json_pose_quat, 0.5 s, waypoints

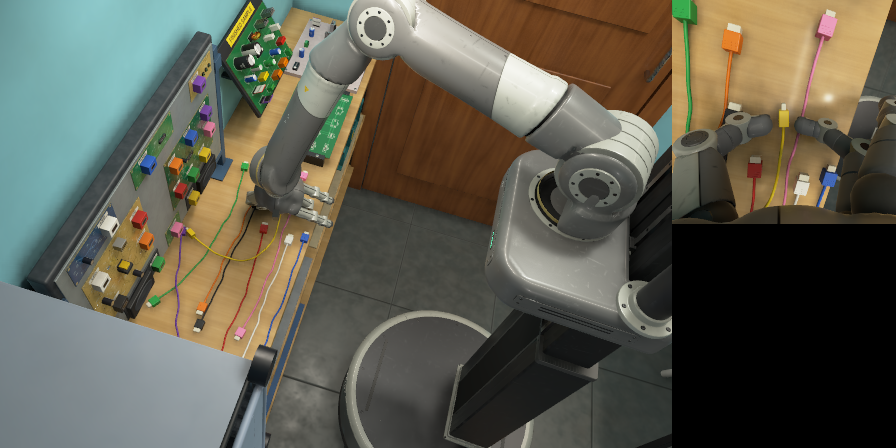R 594 -112 811, 5 -34 -94, -97 -24 4, 25, tips 0 -26 158, 30 116 164, 0 23 160, -30 119 161. Base. Camera 342 651 1946, 8 -56 -83, -95 -31 11
{"arm": {"position": [0.594, -0.112, 0.811], "rotation": [0.121, 0.776, -0.606, 0.126], "gripper": 0.025, "thumb": [0.000, -0.026, 0.158], "index": [0.030, 0.116, 0.164], "middle": [0.000, 0.023, 0.160], "ring": [-0.030, 0.119, 0.161]}, "base": [0.000, 0.000, 0.000]}

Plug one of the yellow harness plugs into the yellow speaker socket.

{"arm": {"position": [0.594, -0.112, 0.805], "rotation": [0.121, 0.777, -0.605, 0.127], "gripper": 0.026, "index": [0.030, 0.125, 0.158], "ring": [-0.030, 0.124, 0.157]}}
